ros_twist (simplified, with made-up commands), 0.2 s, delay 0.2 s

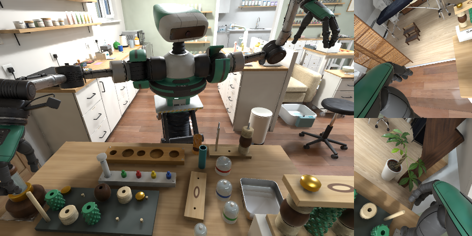R 591 -497 185, 0 -1 -100, 98 -20 0, 50, tips 15 14 124, 24 79 126, 7 80 125, -10 40 66, -21 40 59. L 342 448 431, 0 0 -100, -95 -30 0, 96, tips 15 12 123, 21 -106 124, 4 -106 125, -13 -107 122, -28 -104 102. Base. Camera 949 -157 530, -85 13 -51, 17 99 -2

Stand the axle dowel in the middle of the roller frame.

right_twist: {linear: {x: 0.018, y: -0.002, z: -0.088}, angular: {x: 0.00, y: 0.00, z: 0.00}}
right_gripper: {position: 0.027}
right_thumb: {thumb_x: 0.000, thumb_y: 0.005, thumb_z: -0.005}
right_index: {index_x: -0.005, index_y: 0.016, index_z: -0.004}
right_middle: {middle_x: 0.000, middle_y: 0.012, middle_z: -0.005}
right_ring: {ring_x: 0.000, ring_y: 0.000, ring_z: 0.000}
right_little: {little_x: 0.000, little_y: 0.000, little_z: 0.000}
left_twist: {linear: {x: 0.000, y: 0.000, z: 0.000}, angular: {x: 0.00, y: 0.00, z: 0.00}}
left_gripper: {position: 0.096}
left_thumb: {thumb_x: 0.000, thumb_y: 0.000, thumb_z: 0.000}
left_index: {index_x: 0.000, index_y: 0.000, index_z: 0.000}
left_middle: {middle_x: 0.000, middle_y: 0.000, middle_z: 0.000}
left_ring: {ring_x: 0.000, ring_y: 0.000, ring_z: 0.000}
left_little: {little_x: 0.000, little_y: 0.000, little_z: 0.000}
cmd_vel: {linear: {x: 0.000, y: 0.000}, angular: {z: 0.00}}
